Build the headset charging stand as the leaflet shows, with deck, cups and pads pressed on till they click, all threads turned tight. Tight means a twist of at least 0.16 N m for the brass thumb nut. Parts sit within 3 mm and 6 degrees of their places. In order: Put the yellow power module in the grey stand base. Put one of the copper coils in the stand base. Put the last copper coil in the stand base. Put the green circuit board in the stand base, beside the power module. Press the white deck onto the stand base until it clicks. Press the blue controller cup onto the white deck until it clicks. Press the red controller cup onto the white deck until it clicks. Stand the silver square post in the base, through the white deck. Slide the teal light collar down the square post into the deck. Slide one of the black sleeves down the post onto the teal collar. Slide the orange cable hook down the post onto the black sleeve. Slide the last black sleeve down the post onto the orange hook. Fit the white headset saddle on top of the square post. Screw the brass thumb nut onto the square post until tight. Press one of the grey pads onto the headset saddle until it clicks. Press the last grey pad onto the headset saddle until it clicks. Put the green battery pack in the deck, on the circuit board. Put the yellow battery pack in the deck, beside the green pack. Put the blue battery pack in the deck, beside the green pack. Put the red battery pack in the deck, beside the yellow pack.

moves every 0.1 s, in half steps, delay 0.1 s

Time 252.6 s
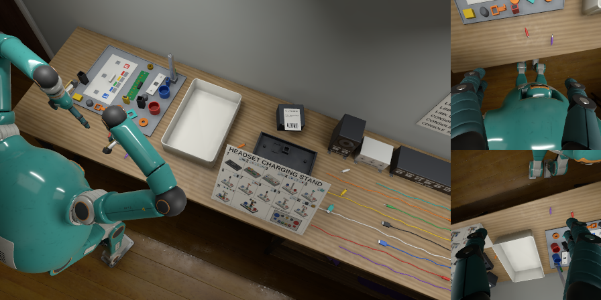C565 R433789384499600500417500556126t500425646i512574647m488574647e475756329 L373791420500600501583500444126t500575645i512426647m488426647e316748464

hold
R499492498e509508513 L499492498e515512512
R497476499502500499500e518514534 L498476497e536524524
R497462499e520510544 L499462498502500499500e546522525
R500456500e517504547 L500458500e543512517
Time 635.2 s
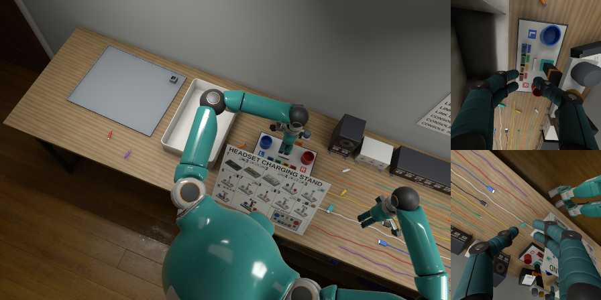C565 R642790326500600500405500468023t500479646i512519647m488520646e649742253 L574814410502600500529499596023t500521646i512481647m488480647e500756418

L400432553500490503500e401464499
L404434552500490503500e408466492
L410442549500490503500
L435480535500494503500
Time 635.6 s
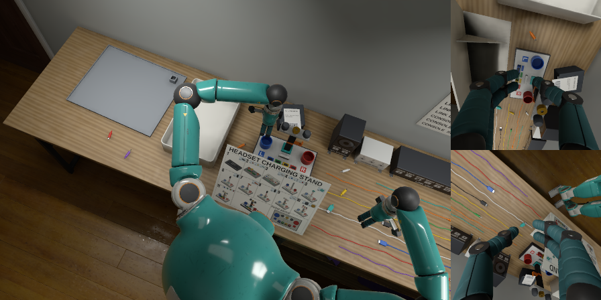C565 R642790325500600500405500468023t500479646i512519647m488520646e649742253 L553800421501600500522500598023t500521646i512481647m488480647e480750417

L460514521500496500500
L484522509
hold
hold
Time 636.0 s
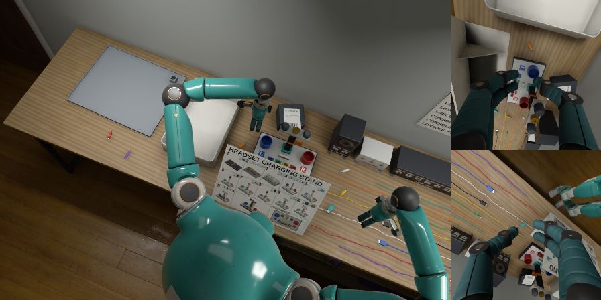C565 R642790326500600500405500468023t500479646i512519647m488520646e649742253 L548802424501600500520500598023t500521646i512481647m488480647e474751417

hold
L500500500
hold
hold
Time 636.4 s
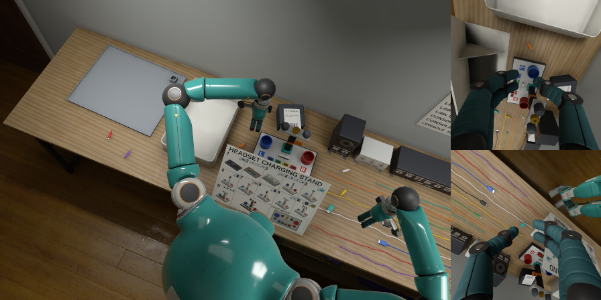C565 R642790326500600500405500468023t500479646i512519647m488520646e649742253 L548802424501600500520500598023t500521646i512481647m488480647e474751417

hold
hold
hold
hold
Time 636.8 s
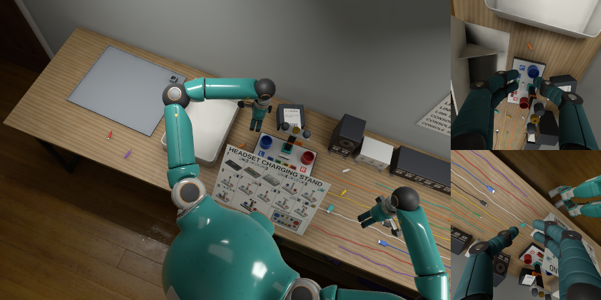C565 R642790326500600500405500468023t500479646i512519647m488520646e649742253 L548802424501600500520500598023t500521646i512481647m488480647e474751417

done
